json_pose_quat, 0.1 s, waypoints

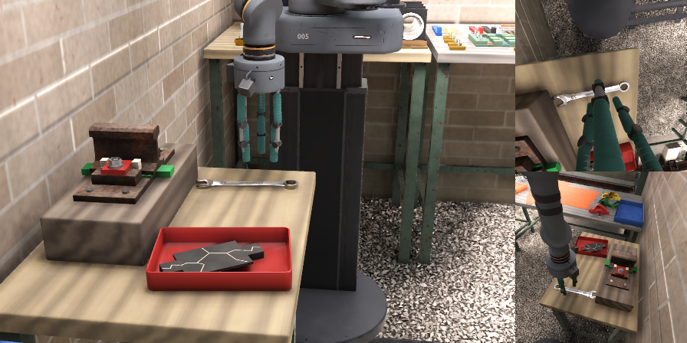R 363 -95 71, 0 0 -100, -57 82 0, 50. Base. Camera 1583 81 521, -92 -14 -37, -14 99 -1
{"arm": {"position": [0.363, -0.095, 0.071], "rotation": [0.002, 0.298, -0.955, -0.002], "gripper": 0.050}, "base": [0.000, 0.000, 0.000]}

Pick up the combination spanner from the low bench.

{"arm": {"position": [0.368, -0.095, 0.061]}}
